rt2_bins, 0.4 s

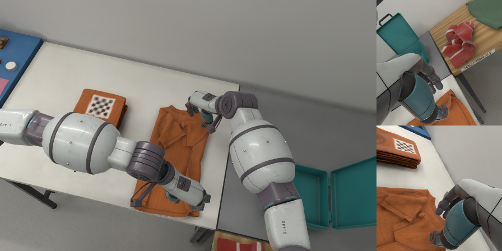R 836 -383 97, 2 2 -100, 68 73 3, 40, tips 22 28 153, 30 87 155, 6 88 155. L 526 -385 95, 0 -3 -100, 7 100 -3, 38, tips 21 -29 153, 30 -87 154, 6 -87 154. Base. Camera 311 -360 986, 48 1 -88, 15 -99 7

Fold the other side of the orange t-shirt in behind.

0 133 131 120 130 126 74 176 127 128 128 128 128 128 128 127 128 126 121 123 128 128 128 175 128 128 128 128 128 128 128 128 128 128 128 128
